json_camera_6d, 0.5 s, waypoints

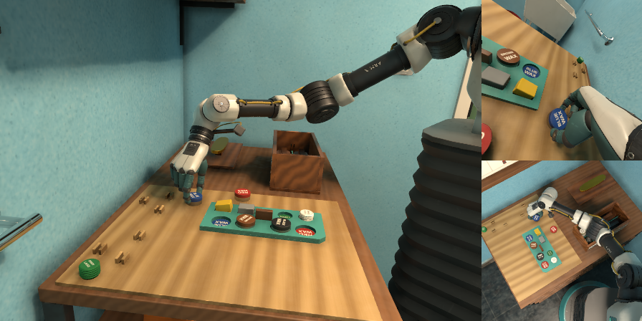R -124 91 850, -5 95 32, -40 28 -87, 24, tips 15 18 124, 15 72 125, 6 43 72, -10 40 65, -21 39 58. Base. Camera 395, 5 -95 -32
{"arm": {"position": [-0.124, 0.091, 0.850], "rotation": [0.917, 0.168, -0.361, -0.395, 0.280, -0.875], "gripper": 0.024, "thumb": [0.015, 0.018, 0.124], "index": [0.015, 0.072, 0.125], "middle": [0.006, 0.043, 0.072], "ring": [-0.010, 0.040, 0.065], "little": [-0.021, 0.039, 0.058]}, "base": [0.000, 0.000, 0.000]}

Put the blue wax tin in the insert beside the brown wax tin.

{"arm": {"position": [-0.109, 0.068, 0.822], "rotation": [0.917, 0.168, -0.361, -0.395, 0.280, -0.875], "gripper": 0.009, "thumb": [0.015, 0.030, 0.122], "index": [0.016, 0.061, 0.123], "middle": [0.006, 0.043, 0.067], "ring": [-0.010, 0.040, 0.059], "little": [-0.021, 0.039, 0.053]}, "base": [0.000, 0.000, 0.001]}
